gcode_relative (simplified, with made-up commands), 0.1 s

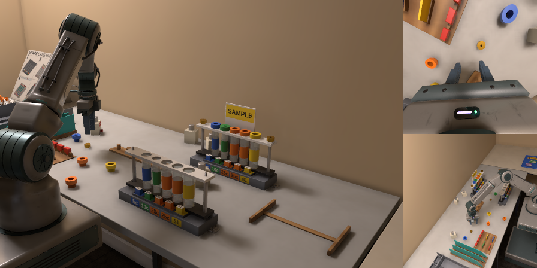R 525 365 92, -1 0 -100, 84 54 -1, 43. Base. Camera -361 -819 582, 76 56 -33, 60 -80 2

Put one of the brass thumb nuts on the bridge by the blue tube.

G91 G1 X3.6 Y11.4 Z-11.8 A-0.1 B-0.2 C1.1 S43.2
